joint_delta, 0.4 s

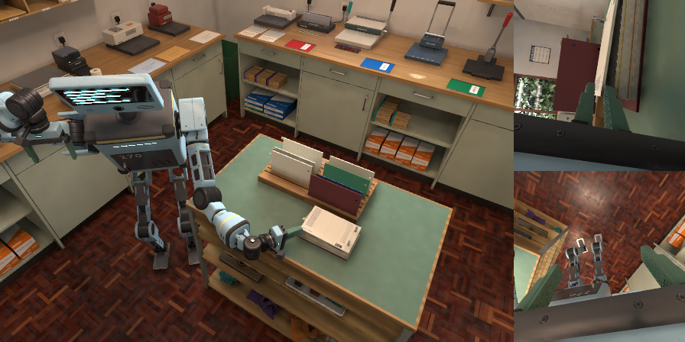R joints 164 40 -85 98 -49 115 -111, 382 -202 434, 0 0 -100, 0 -100 0, 110. L joints 78 -1 44 53 -116 -75 -6, 537 621 64, -31 95 -8, -2 -9 -100, 14. Torso joints 371. Base. Camera 1313 334 1166, -72 11 -69, 15 99 0

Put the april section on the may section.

R501500500500500500500500 L529449524652552529396500
